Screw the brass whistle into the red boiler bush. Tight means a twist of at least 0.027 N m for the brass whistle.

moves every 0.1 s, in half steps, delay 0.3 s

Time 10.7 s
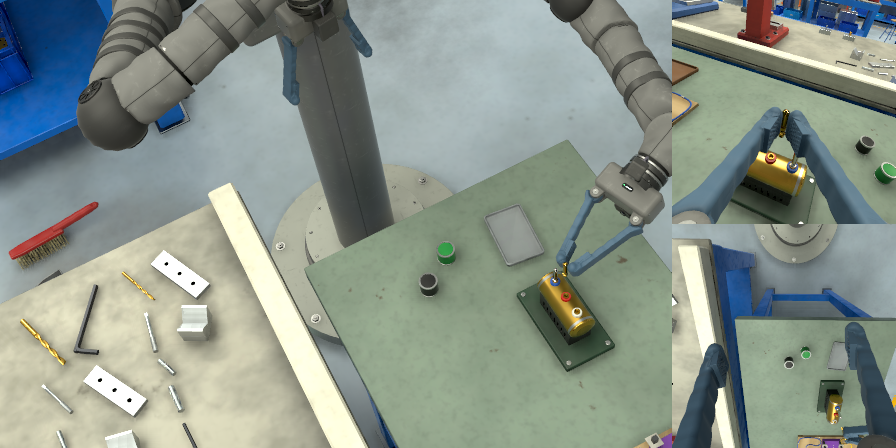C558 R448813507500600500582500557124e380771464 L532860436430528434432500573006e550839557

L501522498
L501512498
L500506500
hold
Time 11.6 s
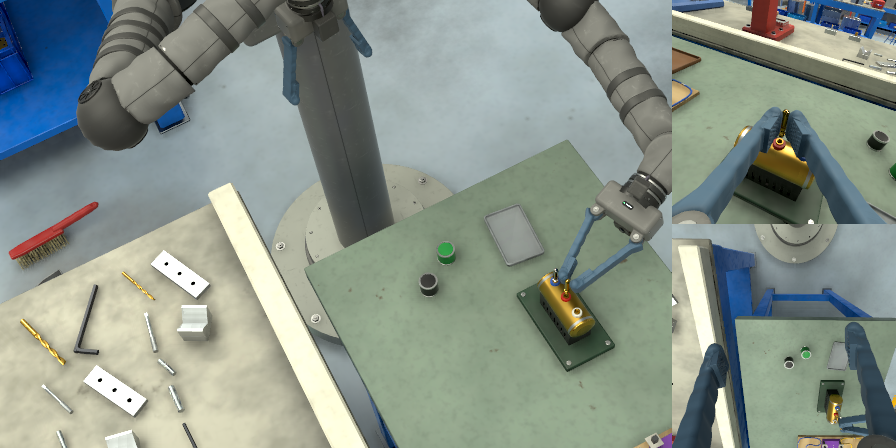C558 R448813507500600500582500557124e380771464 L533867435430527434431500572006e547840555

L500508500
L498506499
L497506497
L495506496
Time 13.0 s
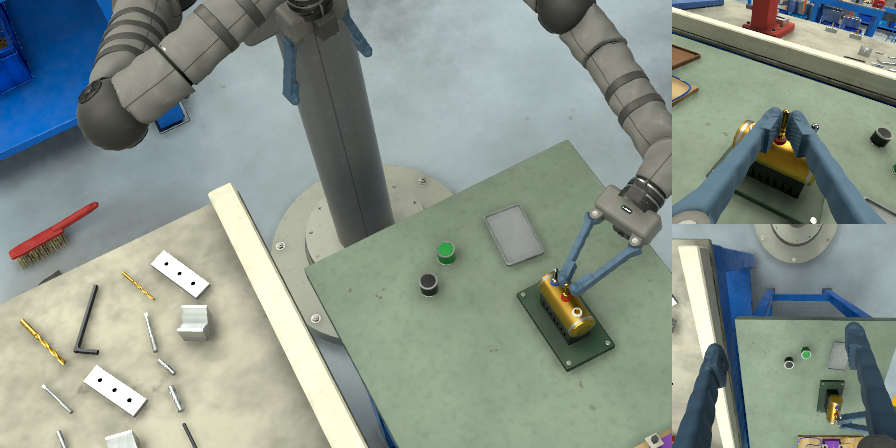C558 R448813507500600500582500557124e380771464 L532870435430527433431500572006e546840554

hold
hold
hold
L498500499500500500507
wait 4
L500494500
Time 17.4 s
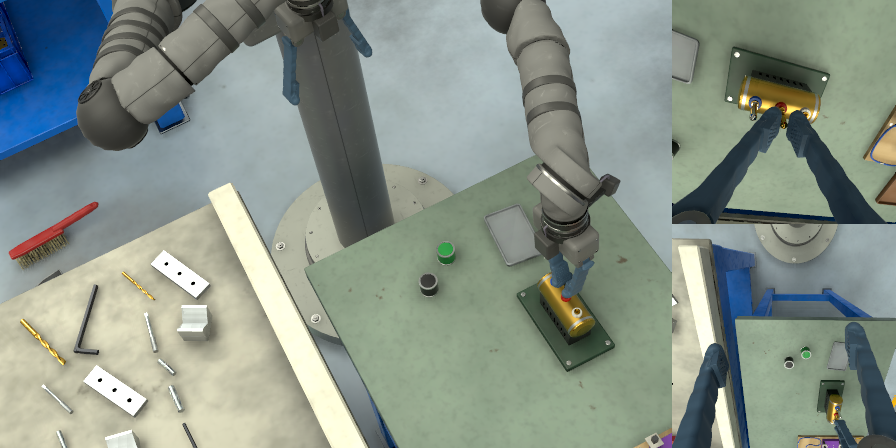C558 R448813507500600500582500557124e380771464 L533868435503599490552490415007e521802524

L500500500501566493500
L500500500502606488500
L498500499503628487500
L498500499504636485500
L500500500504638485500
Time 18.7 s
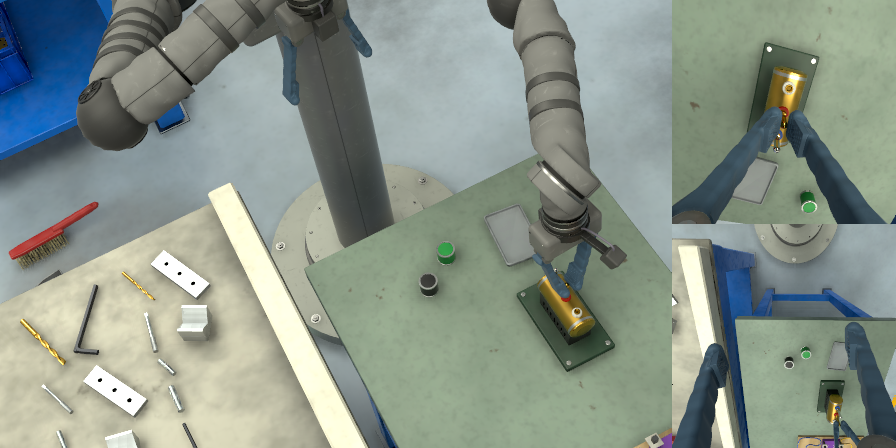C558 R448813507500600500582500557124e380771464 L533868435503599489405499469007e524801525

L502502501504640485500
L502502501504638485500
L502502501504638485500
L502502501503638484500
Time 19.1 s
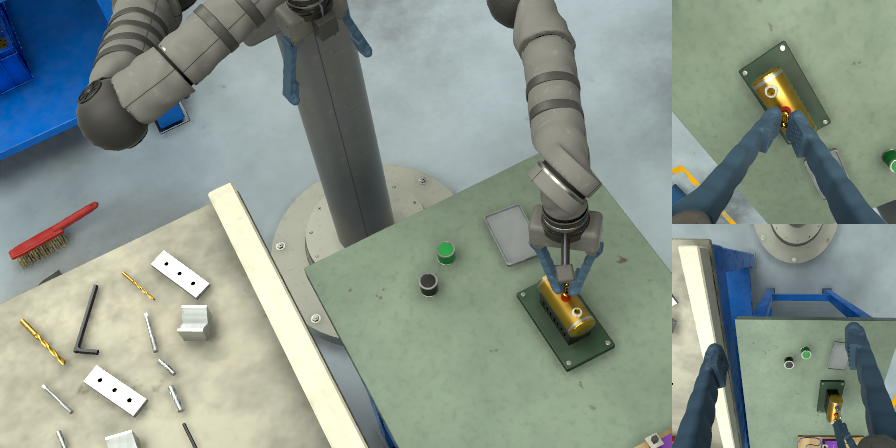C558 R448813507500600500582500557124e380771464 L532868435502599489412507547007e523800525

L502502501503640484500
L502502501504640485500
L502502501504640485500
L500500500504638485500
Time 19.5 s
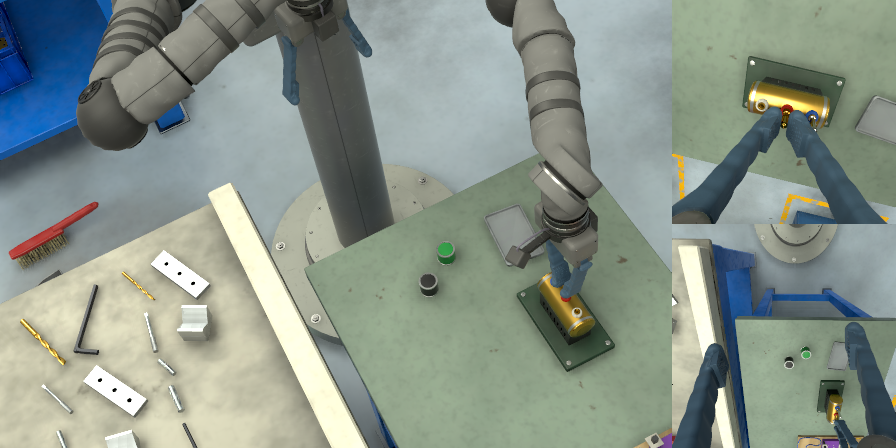C558 R448813507500600500582500557124e380771464 L532868435502599489473511596007e524799525

L501500498503614487505
L501500498502572491500
hold
hold
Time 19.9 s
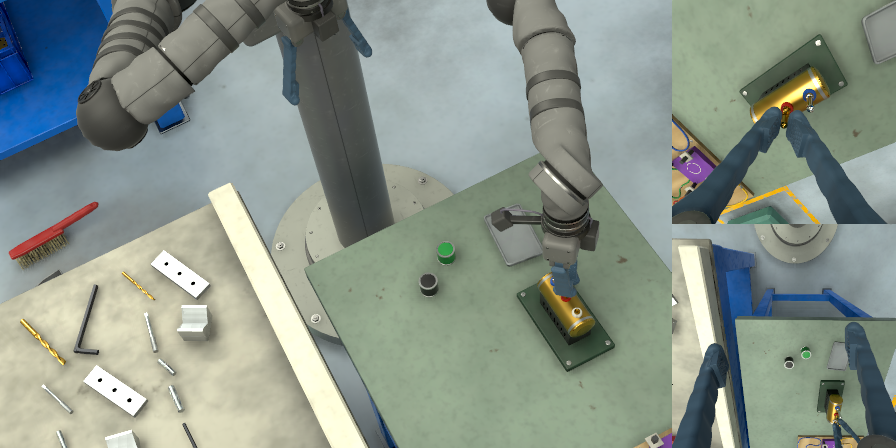C558 R448813507500600500582500557124e380771464 L532868435502599489551508586007e523798525

L499500502
L499500502
L500500500500476503500
L500500500499432507500
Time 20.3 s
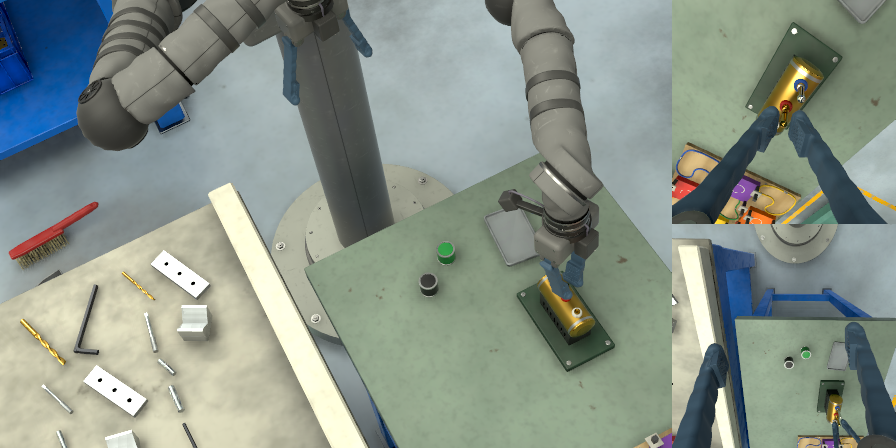C558 R448813507500600500582500557124e380771464 L533868435502599490569506573012e523798524

L500500500498392512500
L500500500496368515500
L498500499496360515500
L498500499496358515500e509510505
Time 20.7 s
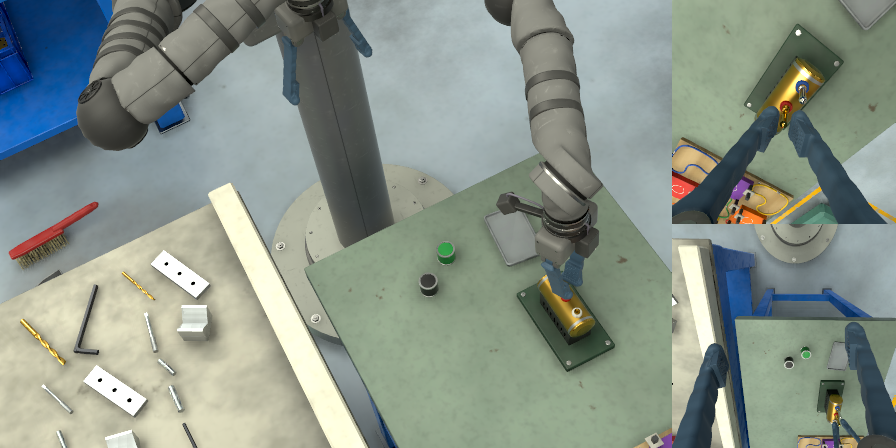C558 R448813507500600500582500557124e380771464 L533868435502599490552508585012e522798524

L500500500496356515500
L500500500496356515500
L503500500496356515500
L500500500496358515500
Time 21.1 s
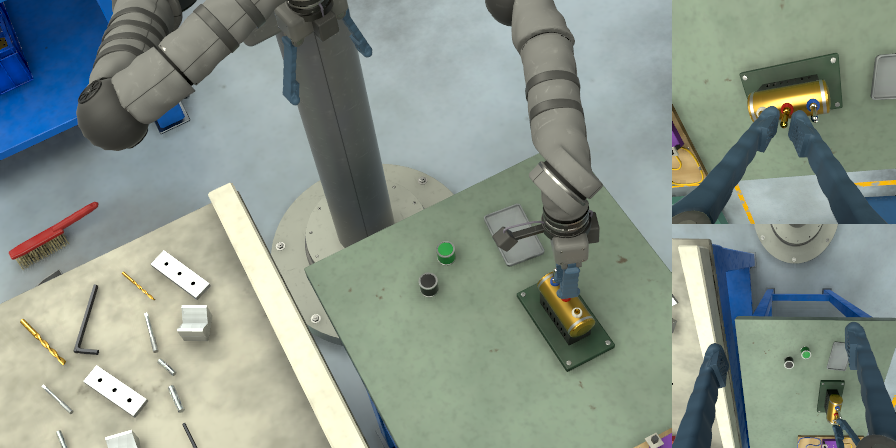C558 R448813507500600500582500557124e380771464 L532869435502599490474511596012e523799525

L500500500496358515500
L500500500496356515500
L500500500496356515500
L500500500496356515500
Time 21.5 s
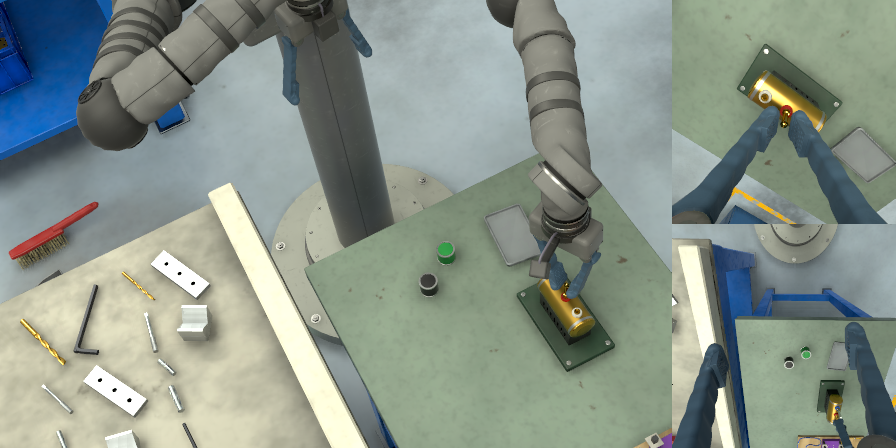C558 R448813507500600500582500557124e380771464 L533868435503599489411507545012e524800525

L500500500495358516500
L501500498496358515500
L500500500496358515500
L498500499496356515500
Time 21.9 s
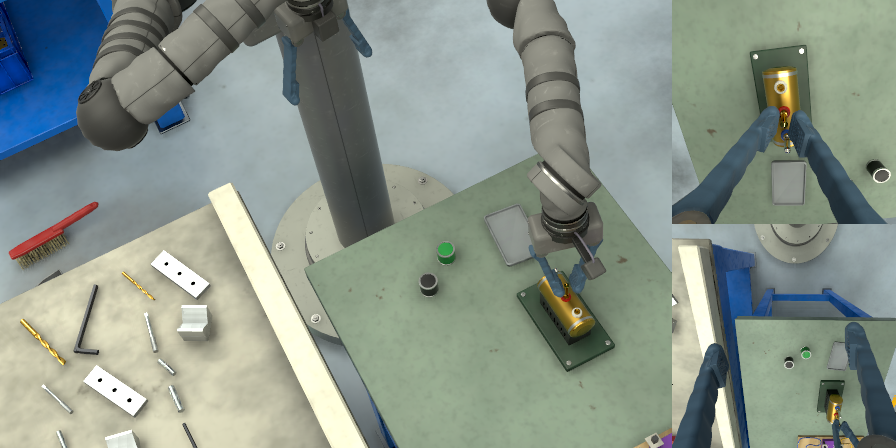C558 R448813507500600500582500557124e380771464 L532868435503599489406499465012e524801525

L500500500496356515500e496512499
L502502501496356515500
L499502502496358515500
L500500500496358515500
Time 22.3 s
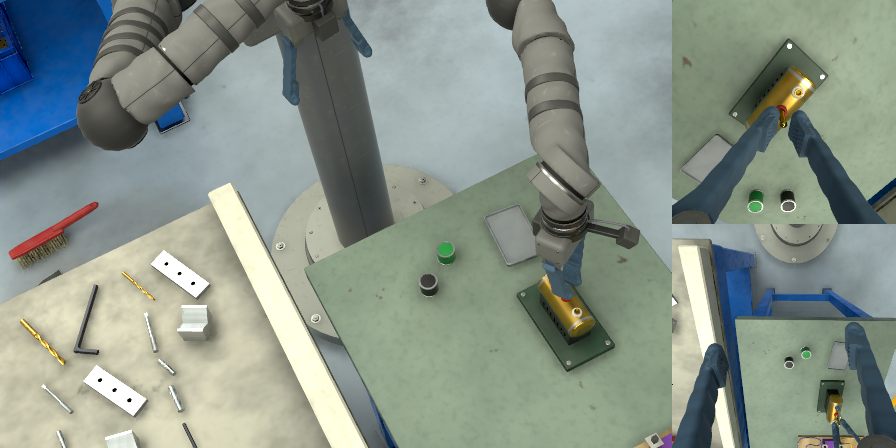C558 R448813507500600500582500557124e380771464 L533868435503599489463491408012e523802525

L500500500496358515500
L500500500497356516500
L500500500497356516500
L500500500496356515500
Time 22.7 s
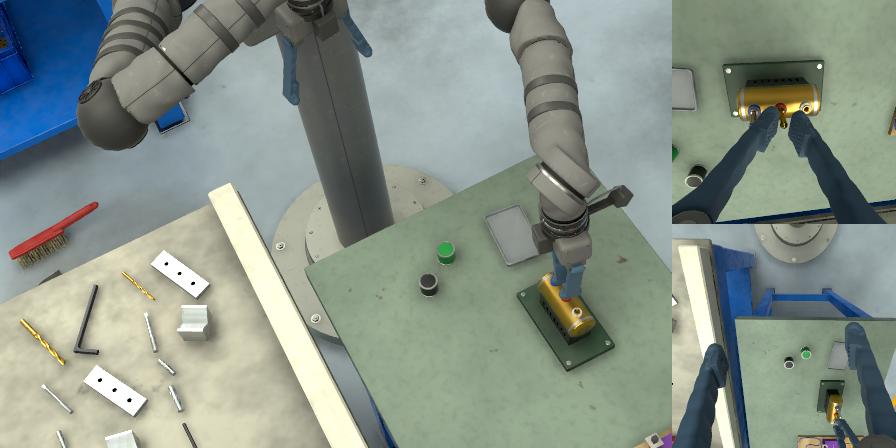C558 R448813507500600500582500557124e380771464 L533868435503599490543489411012e522803525

L500500500496358515500
L500500500496358515500
L500500500497382513500
L499500502498426509500
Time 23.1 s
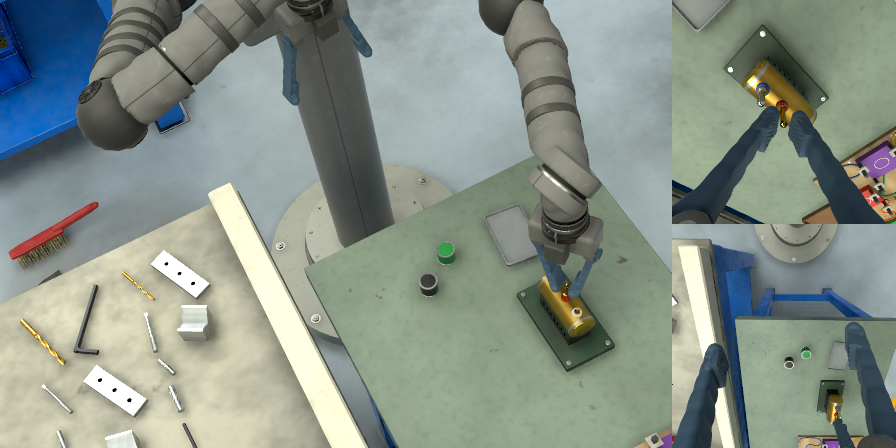C558 R448813507500600500582500557124e380771464 L533868435503599490596494472012e520803524

L500500500497466503500
L500500500
hold
hold
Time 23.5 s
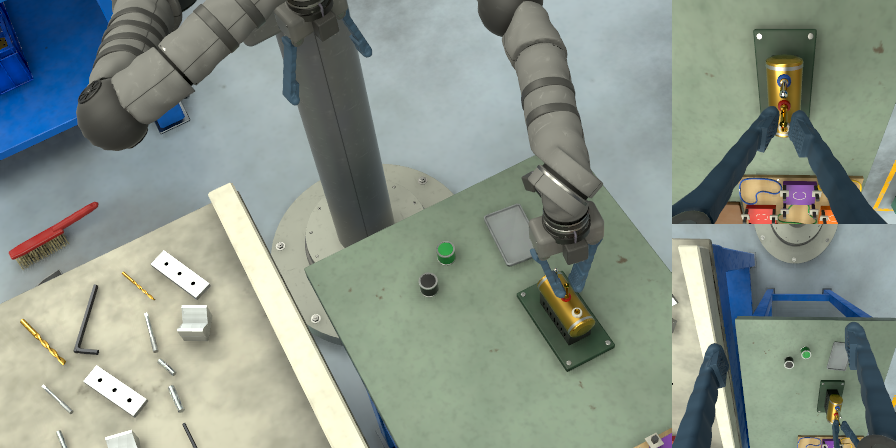C558 R448813507500600500582500557124e380771464 L532869435502600490595501532012e521804524

hold
L500500500502500501495
hold
L500500500500500500500
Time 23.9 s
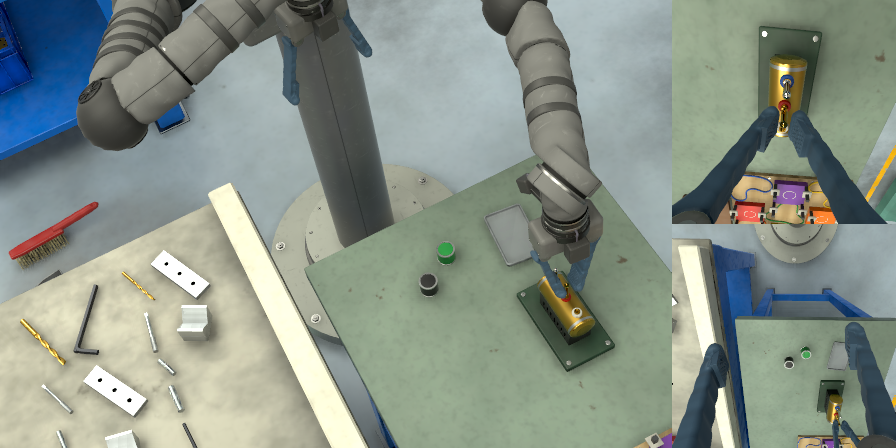C558 R448813507500600500582500557124e380771464 L533869435503599490594501535012e522804525

L500500500
hold
hold
L500500500500508500500
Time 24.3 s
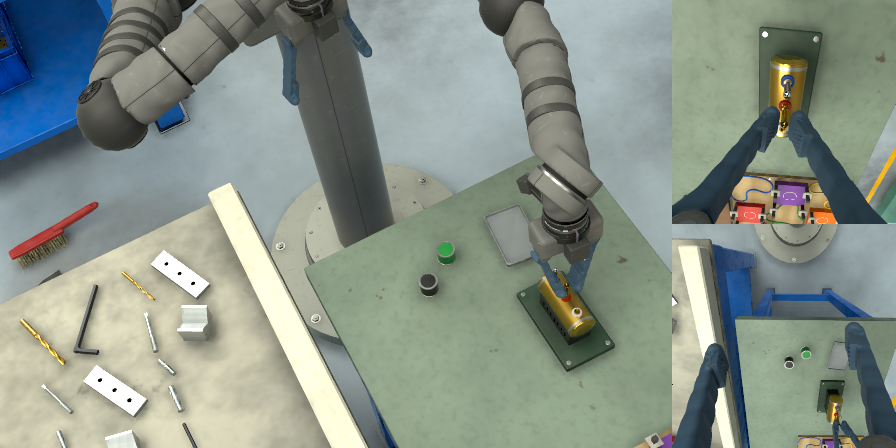C558 R448813507500600500582500557124e380771464 L533868435502599490594501535007e521804524

L500500500501546496500
L500500500503590490500
L500500500504622485500
L500500500504636485500
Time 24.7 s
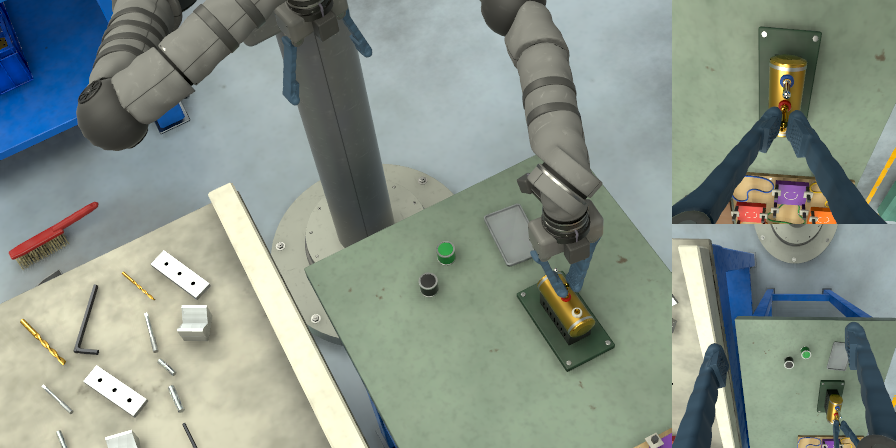C558 R448813507500600500582500557124e380771464 L533869435502599490596501528007e521804524

L500500500504640485500
L500500500504642485500
L502500501504644485500
L500500500504644485500
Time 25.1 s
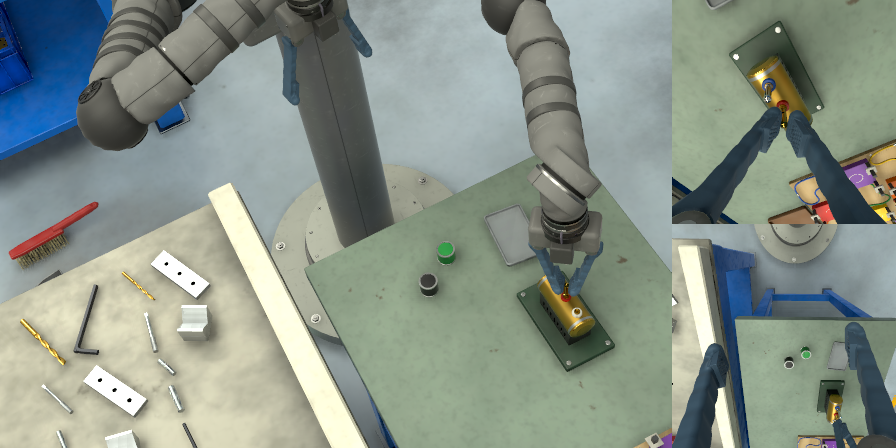C558 R448813507500600500582500557124e380771464 L532869435503599490590493456007e521803524

L500500500503642484500
L500500500503642484500
L500500500503642484500
L500500500505642484500
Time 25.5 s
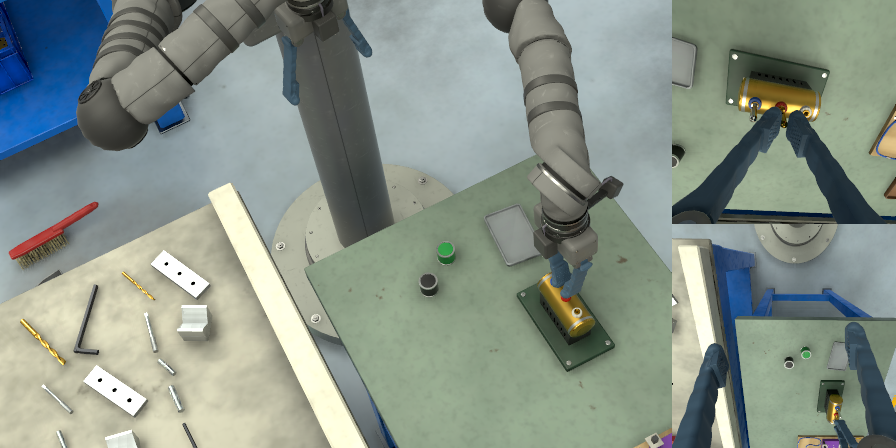C558 R448813507500600500582500557124e380771464 L532869435503599490528489405007e522802525

L500500500505644484500
L500500500504644485500
L500500500504644485500
L500500500504642485500
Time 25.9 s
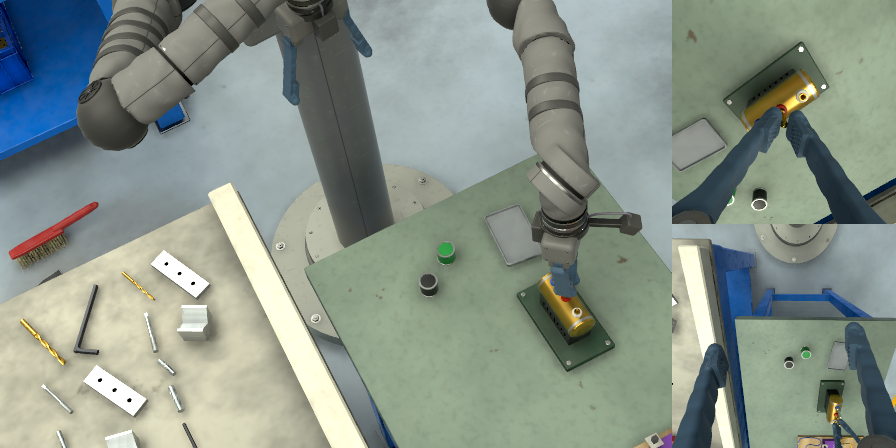C558 R448813507500600500582500557124e380771464 L532869435503599490448493415007e523801525

L500500500503642484500
L500500500503642484500
L500500500504642485500
L500500500504642485500
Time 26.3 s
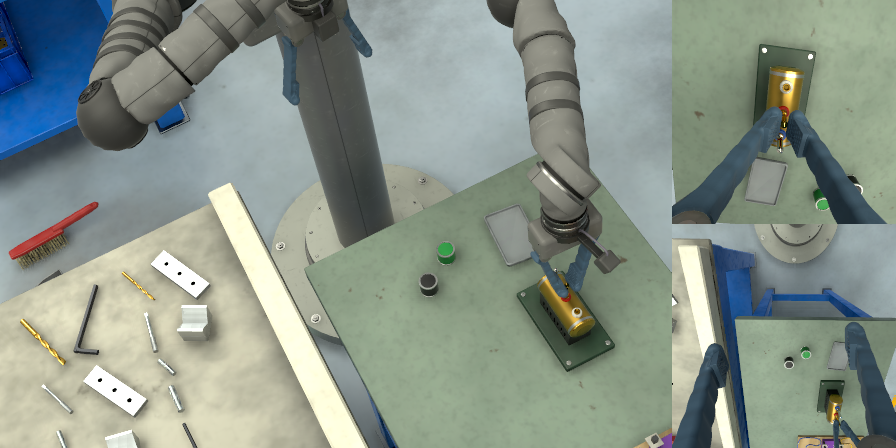C558 R448813507500600500582500557124e380771464 L532869435503599489402501481007e524800525

L500500500504644485500
L500500500504644485500
L500500500504644485500
L500502500504642485500
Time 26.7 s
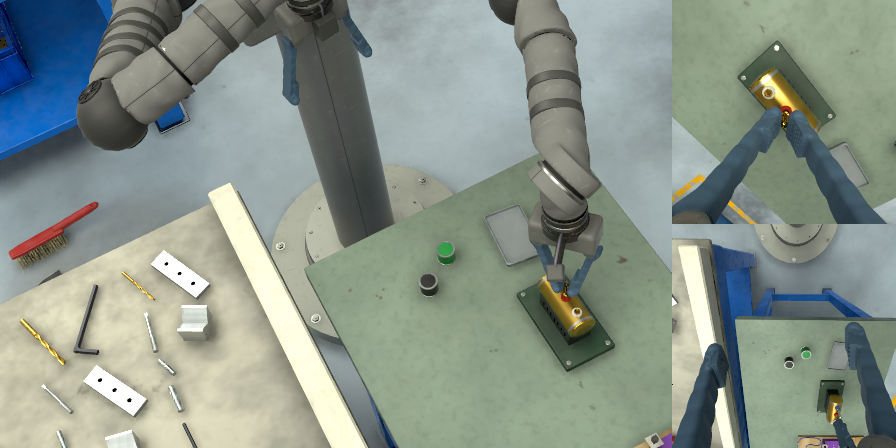C558 R448813507500600500582500557124e380771464 L533869435502599489420508559007e524799525

L500502500504642485500
L500502500503642484500
L500502500503642484500
L500502500504636485505
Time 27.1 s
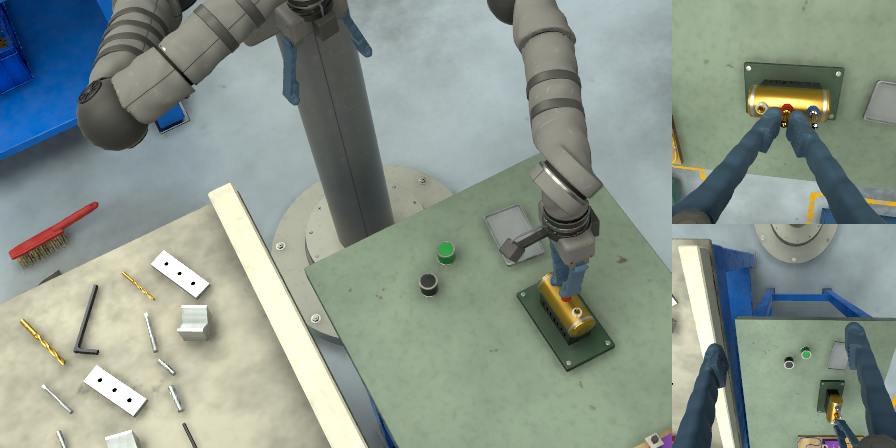C558 R448813507500600500582500557124e380771464 L533869435502599489490511599007e523798525

L500502500504598488500
hold
hold
hold
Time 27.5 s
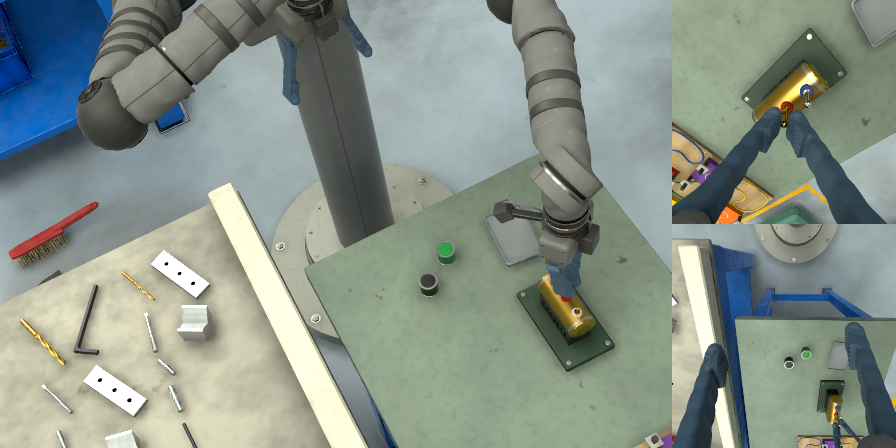C558 R448813507500600500582500557124e380771464 L533869435502599490561507579007e522798524

L500500500500502500500
L500498500499494502500
L500498500498454506500
L500498500497410510500e507508503
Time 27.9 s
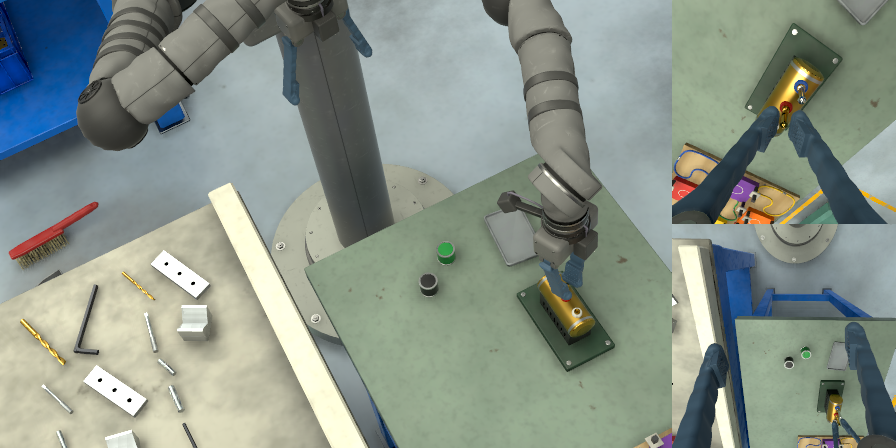C558 R448813507500600500582500557124e380771464 L533869435502599490568506573012e522798524

L500500500497376513500
L500502500496362515500
L503500500496358515500
L501500498496358515500
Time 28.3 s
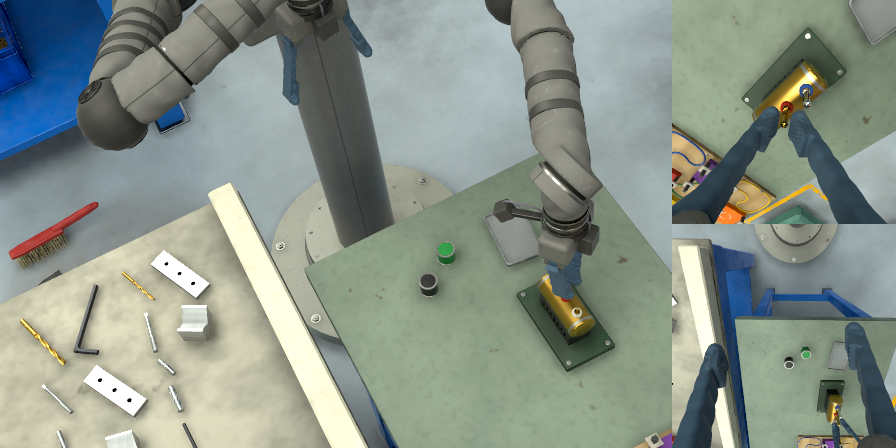C558 R448813507500600500582500557124e380771464 L532869435502599490533509594012e523798524

L500500500496358515500
L500500500496358515500
L500500500496356515500
L500500500495356516500
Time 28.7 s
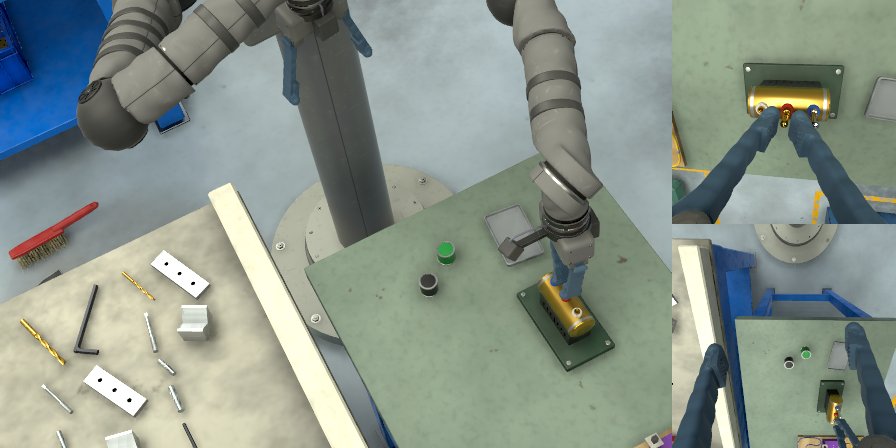C558 R448813507500600500582500557124e380771464 L533869435502599489454511588012e523799525

L500500500495356516500
L500500500496356515500
L500500500497358516500
L498500499496358515500
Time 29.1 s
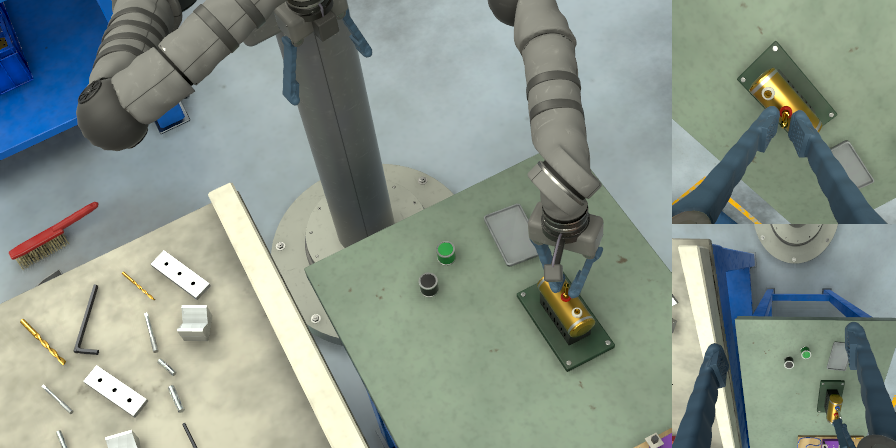C558 R448813507500600500582500557124e380771464 L533869435503599489403505525012e525800525

L500500500496358515500
L502500501496356515500
L500500500496356515500e496512499
L500500500496356515500
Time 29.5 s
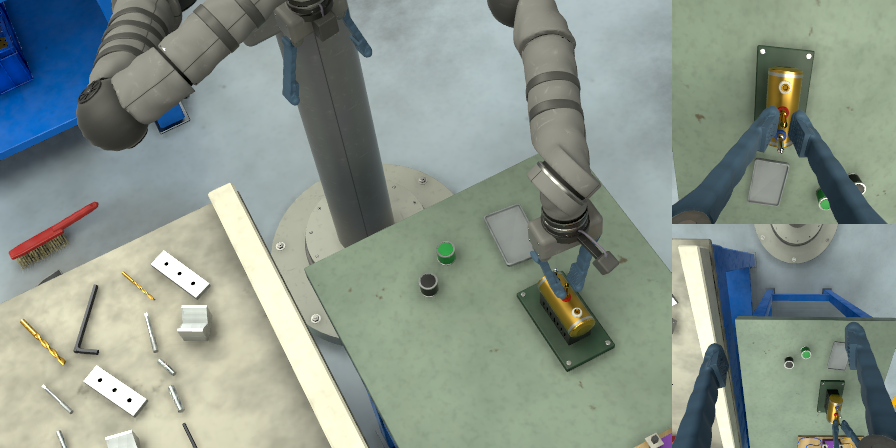C558 R448813507500600500582500557124e380771464 L533869435503599489416497446012e524800525

L500500500496358515500
L500500500496358515500
L500500500496358515500
L500500500495356516500
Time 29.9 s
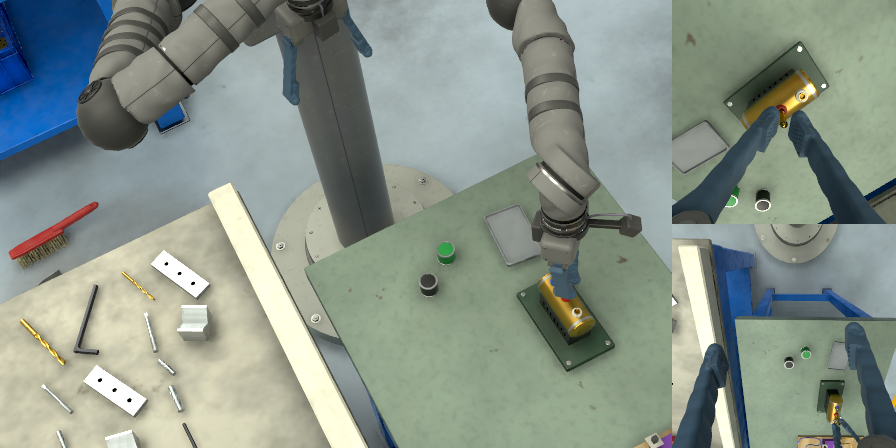C558 R448813507500600500582500557124e380771464 L533869435503599489484490402012e523802525

L500500500496356515500
L500500500496356515500
L500500500497358516500
L499500502496358517500
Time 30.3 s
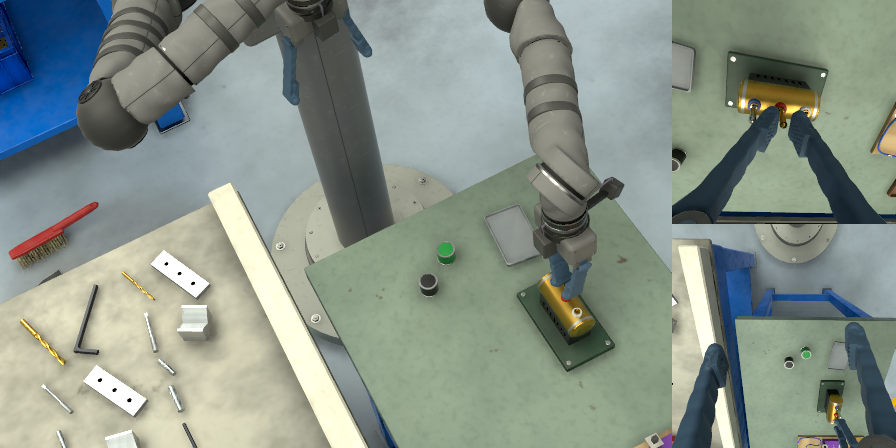C558 R448813507500600500582500557124e380771464 L533869435503599490562490422012e523802525

L500500500495358516500
L500500500496364515500
L498500499497402510500
hold
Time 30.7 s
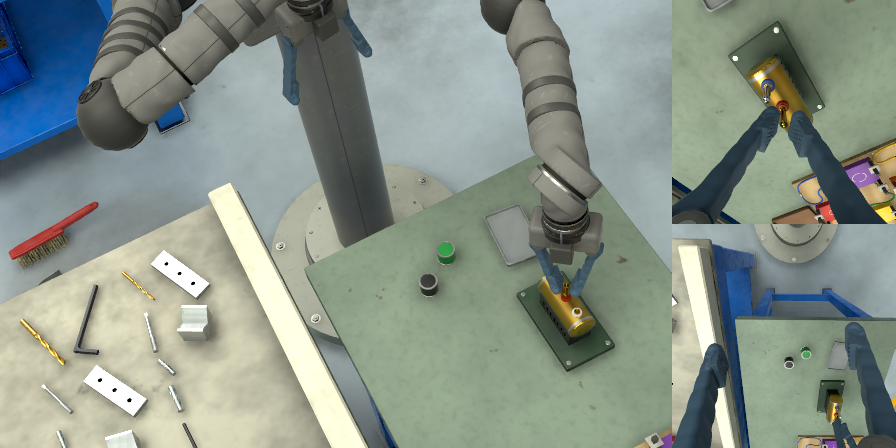C558 R448813507500600500582500557124e380771464 L533869435503599490600497493012e522803524

hold
hold
hold
hold
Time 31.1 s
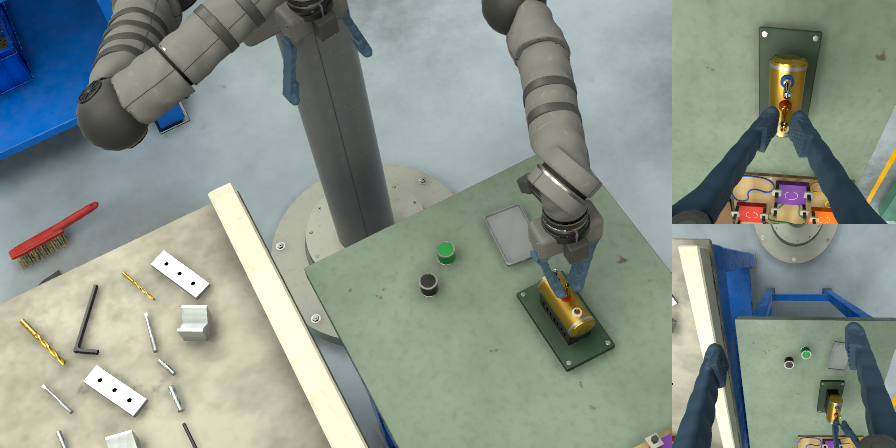C558 R448813507500600500582500557124e380771464 L532869435502599490594501535012e522803524

L502500501500500500496
hold
hold
hold
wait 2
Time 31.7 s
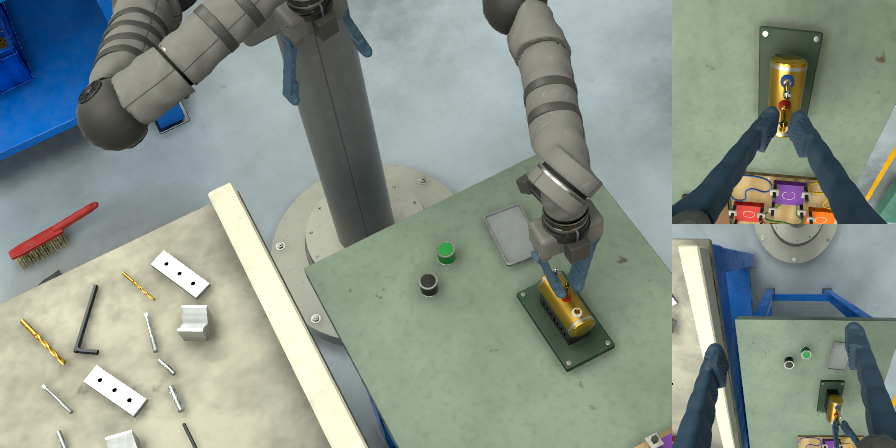C558 R448813507500600500582500557124e380771464 L533869435502599490594501535012e522803525

L500500500501524498497
L500500500503568493500
L500500500504608488500
L500500500504632485500
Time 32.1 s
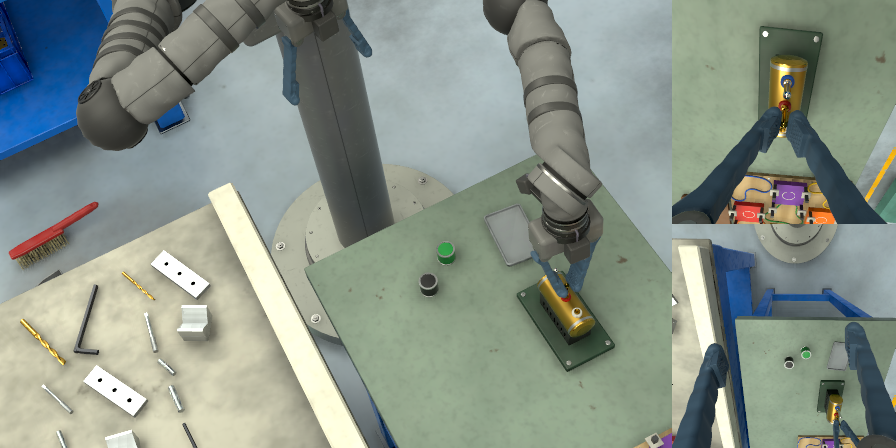C558 R448813507500600500582500557124e380771464 L533869435502599490594501535007e522803525

L500500500503640484500
L500500500503642484500
L500500500503644484500
L500500500505644484500
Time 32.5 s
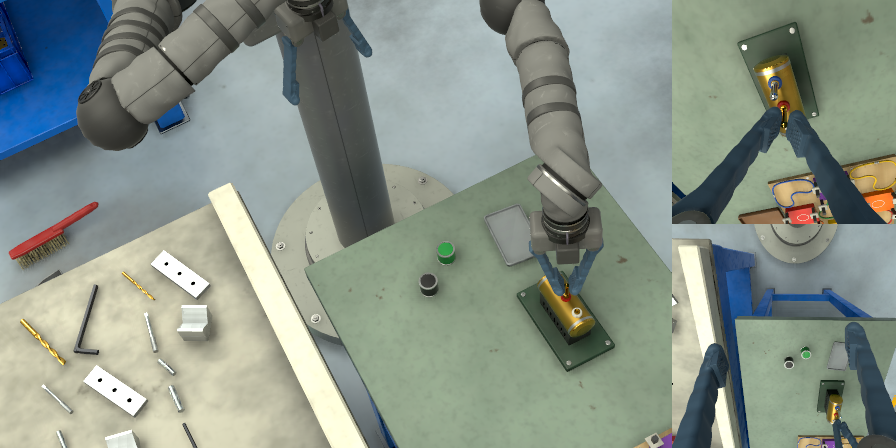C558 R448813507500600500582500557124e380771464 L532869435503599490597495476007e521802524

L500500500505644484500
L500500500505642484500
L500500500503642484500e509504505
L500500500503644484500
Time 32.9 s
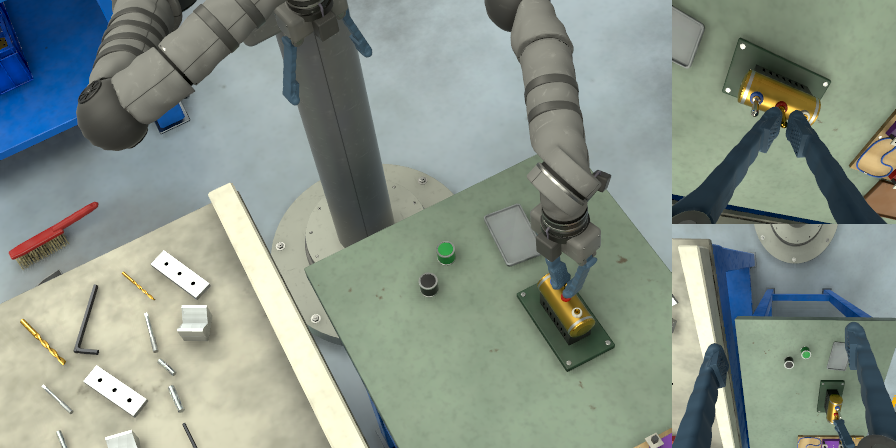C558 R448813507500600500582500557124e380771464 L532869435503599490547490413007e522801524

L500500500503644484500
L500500500504644485500
L500500500504642485500
L500500500504642485500
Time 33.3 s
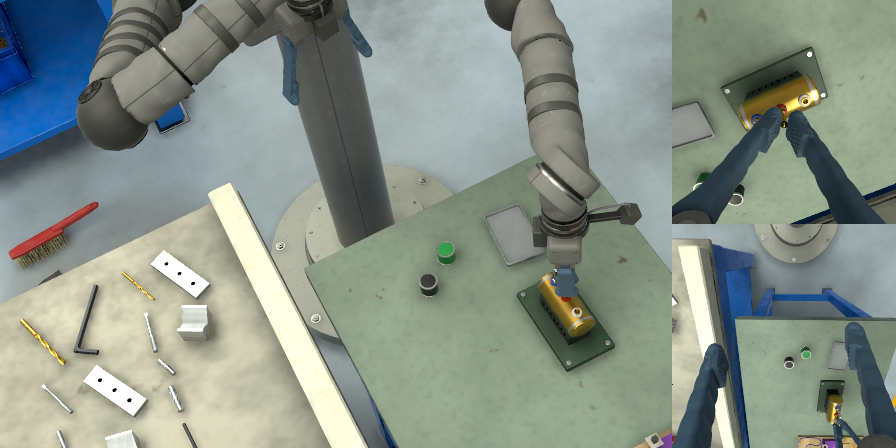C558 R448813507500600500582500557124e380771464 L533869435503599489467491406007e524801525

L500500500503644484500
L500500500503644484500
L500500500503644484500
L500500500504642485500
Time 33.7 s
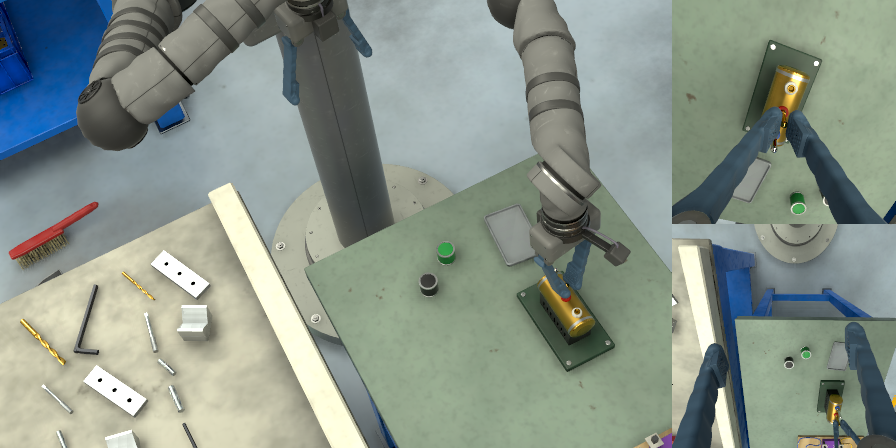C558 R448813507500600500582500557124e380771464 L532869435503599489408498461007e524800525

L500500500505642484500
L500500500505644484500
L500500500504644483500
L500500500503644484500
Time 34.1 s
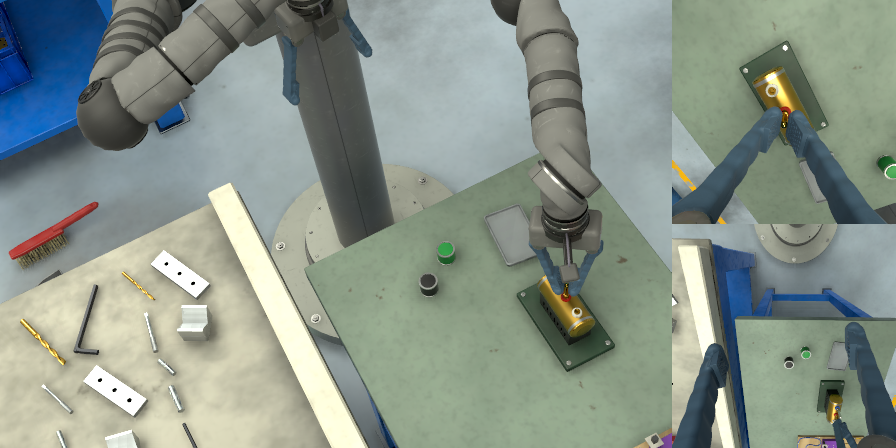C558 R448813507500600500582500557124e380771464 L532869435502599489409507541007e524799525

L500500500503644484500
L500500500504642485500
L500500500505642484500
L500500500505642484500
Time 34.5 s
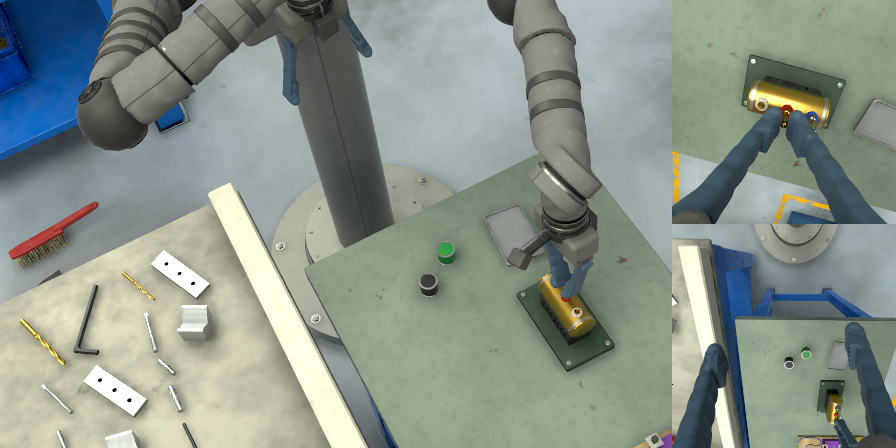C558 R448813507500600500582500557124e380771464 L532869435502599489470511595007e524798525

L500500500503618487506
L500500500502576491500
hold
hold
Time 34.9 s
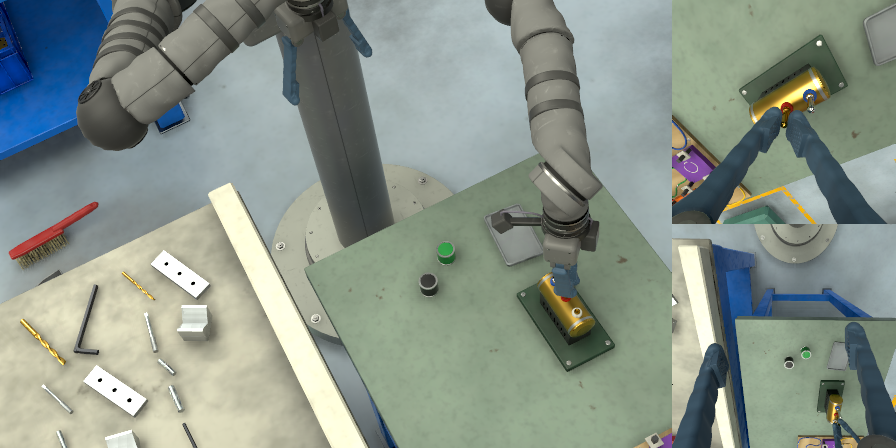C558 R448813507500600500582500557124e380771464 L533869435502599490549508587007e522798524

L500500500500478503500
L500500500498432509500
L500500500497390513500
L500500500496368515500
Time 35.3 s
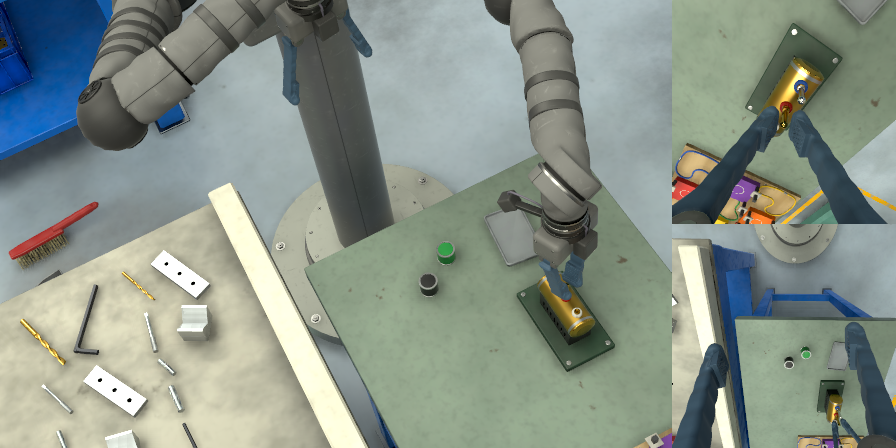C558 R448813507500600500582500557124e380771464 L532869435502599490568506573013e522798524

L500500500496360515500e507510503
L500500500496358515500
L500502500496356515500
L503500500496356515500
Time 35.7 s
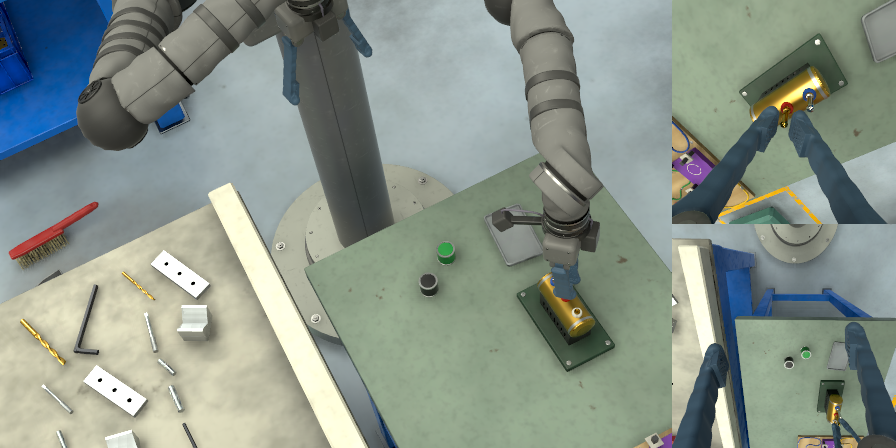C558 R448813507500600500582500557124e380771464 L532869435502599490515510598013e523798525

L500500500496356515500
L500500500496358515500
L500500500496358515500
L500500500496358515500
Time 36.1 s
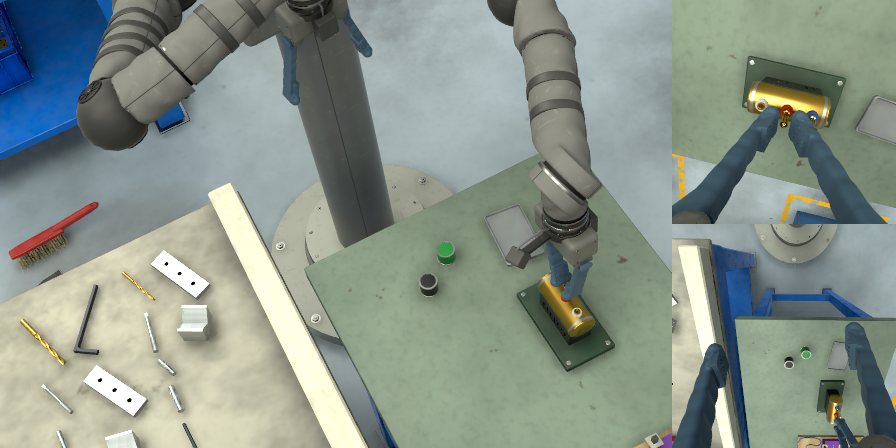C558 R448813507500600500582500557124e380771464 L533869435502599489437510577013e524799525

L500500500496356515500
L500500500495356516500
L500500500495356516500
L501500498496358515500
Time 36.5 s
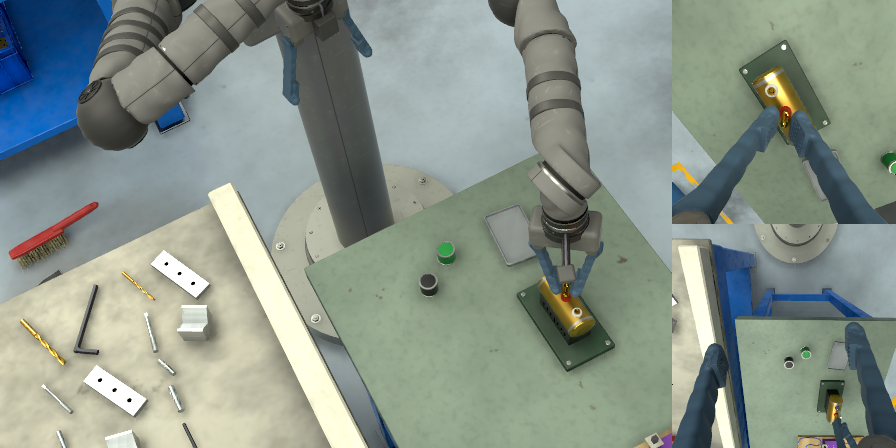C558 R448813507500600500582500557124e380771464 L533869435503599489400504505013e524800525

L498500499496358515500
L498500499496358515500
L500500500496356515500
L502500501497356516500
